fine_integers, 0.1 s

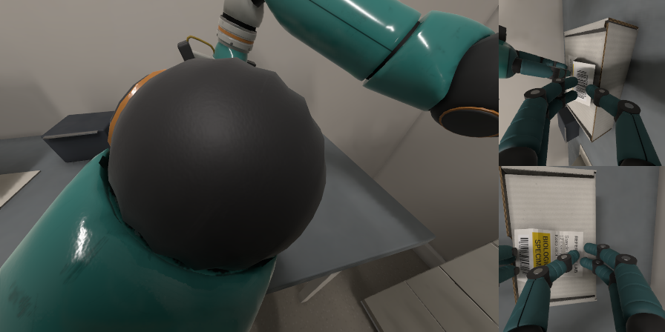R 539 -29 850, 13 32 -94, 99 3 15, 3, tips 0 -12 146, 12 11 147, -12 4 145. L 438 -27 856, 85 -2 -53, -53 1 -85, 11, tips 0 15 145, 12 -14 147, -12 -14 146. Base. Head -14 42. Camera 189 -20 1023, 72 -18 -67, -24 -97 0
53906,-2879,85041,-20402,-21640,-4976,280,0,-1226,14641,1152,1119,14668,-1151,409,14483,43849,-2686,85568,-15944,16194,-9055,1135,0,1462,14536,1151,-1397,14679,-1152,-1367,14644,0,0,0,-2430,7316

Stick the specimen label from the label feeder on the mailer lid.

53749,-3318,86267,-20407,-21618,-5004,694,0,-1411,14609,1151,1087,14684,-1151,880,14592,43840,-2688,85568,-15946,16190,-9049,1106,0,1453,14562,1151,-1378,14673,-1151,-1328,14655,1,-2,0,-2420,7315
